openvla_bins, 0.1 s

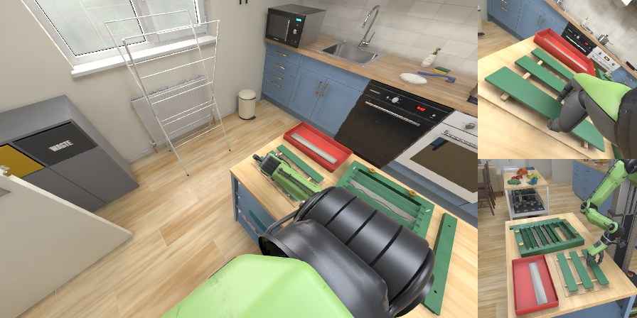R 192 83 784, 1 62 79, 80 -47 36, 25, tips 15 19 124, 15 75 125, 6 43 65, -10 41 57. Base. Head -35 52. Camera 704, 0 -62 -79

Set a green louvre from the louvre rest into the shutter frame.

128 123 122 129 129 127 28 128 128 128 128 128 128 128 128 128 128 128 128 128 128 128 128 128
